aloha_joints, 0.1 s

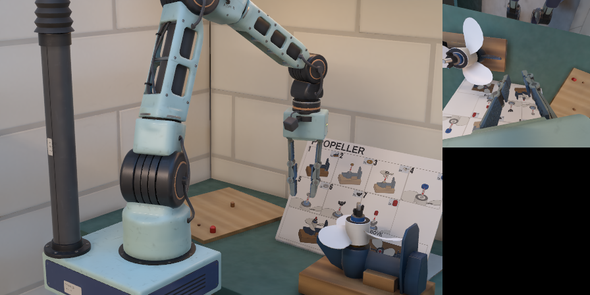R joints -21 19 -33 109 12 56 139, 462 -56 220, -1 0 -100, -40 92 0, 33. Torso joints 382. Base. Camera -878 -900 744, 75 61 -26, 63 -77 0
[-0.366, 0.325, -0.581, 1.906, 0.206, 0.979, 2.423, 0.24, 0.382, 0.000, 0.000, 0.000]

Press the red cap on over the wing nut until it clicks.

[-0.373, 0.340, -0.476, 1.918, 0.193, 0.934, 2.151, 0.24, 0.382, 0.000, 0.000, 0.000]
